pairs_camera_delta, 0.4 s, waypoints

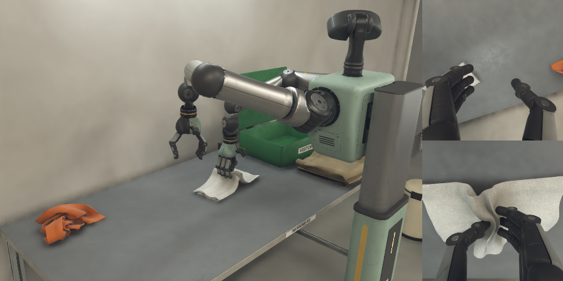R 75 145 1838, -3 94 33, -61 24 -75, 13, tips 0 -12 143, 23 14 145, 0 18 147, -23 14 145. L -86 50 1545, -3 94 33, -96 6 -27, 69, tips 0 44 145, 23 -42 146, 0 -42 147, -23 -42 147. Base. Camera 814, 2 -94 -34

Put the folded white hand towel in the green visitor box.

R: position x=+2 y=-118 z=-37 rotation rx=+0.6 ry=+1.8 rz=-0.2 grip=-13 thumb thumb_x=+0 thumb_y=+11 thumb_z=-4 index index_x=+0 index_y=-6 index_z=-2 middle middle_x=+0 middle_y=-10 middle_z=-3 ring ring_x=+0 ring_y=-5 ring_z=-1 | L: position x=+0 y=+1 z=+0 grip=+1 thumb thumb_x=+0 thumb_y=+0 thumb_z=+0 index index_x=+0 index_y=+0 index_z=+0 middle middle_x=+0 middle_y=+0 middle_z=+0 ring ring_x=+0 ring_y=+0 ring_z=+0 | base forward=+0 left=+0 turn_left=+0.0
